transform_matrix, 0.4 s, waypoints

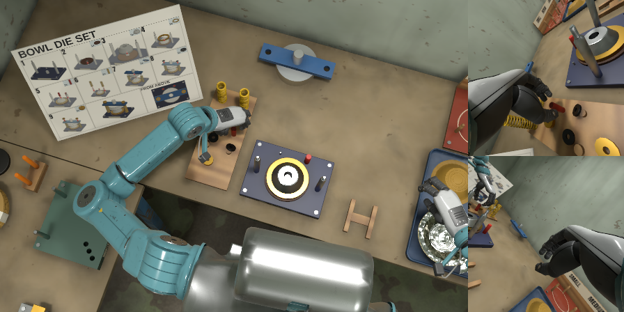R 411 -257 193, 40 31 -86, 71 48 51, 19, tips 15 30 125, 23 64 125, 6 64 125. L 473 239 75, 7 0 -100, -70 71 -5, 30, tips 15 -24 125, 24 -69 125, 7 -69 125. Base. Camera 18 75 1489, 26 9 -96, 30 -95 -1
right matrix: -0.572 0.715 0.402 0.411 0.820 0.483 0.307 -0.257 0.025 0.505 -0.863 0.193; gripper: 0.019; thumb: 0.015 0.030 0.125; index: 0.023 0.064 0.125; middle: 0.006 0.064 0.125
left matrix: -0.706 -0.704 0.074 0.473 -0.706 0.708 -0.001 0.239 -0.051 -0.053 -0.997 0.075; gripper: 0.030; thumb: 0.015 -0.024 0.125; index: 0.024 -0.069 0.125; middle: 0.007 -0.069 0.125
base: 0.000 0.000 0.000

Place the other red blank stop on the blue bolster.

right matrix: -0.572 0.715 0.402 0.411 0.820 0.483 0.308 -0.256 0.026 0.506 -0.862 0.193; gripper: 0.020; thumb: 0.015 0.029 0.124; middle: 0.006 0.063 0.125
left matrix: -0.708 -0.706 -0.001 0.477 -0.706 0.708 0.003 0.239 -0.001 0.003 -1.000 0.049; middle: 0.006 -0.069 0.125
